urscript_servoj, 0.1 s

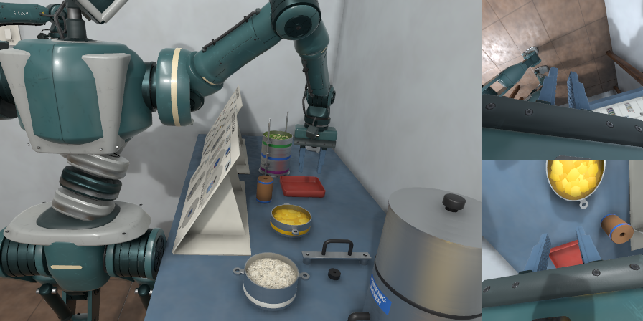R joints 38 139 -83 118 -64 48 -20, 112 -571 154, 1 0 -100, 15 99 1, 41. L joints 128 46 -114 98 -64 92 101, 451 232 320, -1 0 -100, 80 -59 -1, 18. Torso joints 362. Base. Camera -750 -326 521, 93 -5 -38, -4 -100 5
servoj([0.6673, 2.4319, -1.4432, 2.0598, -1.1124, 0.8423, -0.3569]) # right
rq_move(161) # right
servoj([2.2314, 0.8005, -1.9823, 1.7126, -1.1166, 1.6037, 1.7578]) # left
rq_move(214) # left
set_torso([0.362])
set_base([0.000, 0.000, 0.0000])

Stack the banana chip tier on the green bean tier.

servoj([0.7491, 2.5049, -1.6186, 2.0731, -1.1393, 0.7974, -0.5690]) # right
servoj([2.2319, 0.8000, -1.9824, 1.7132, -1.1172, 1.6035, 1.7586]) # left
set_base([0.000, 0.000, 0.0002])
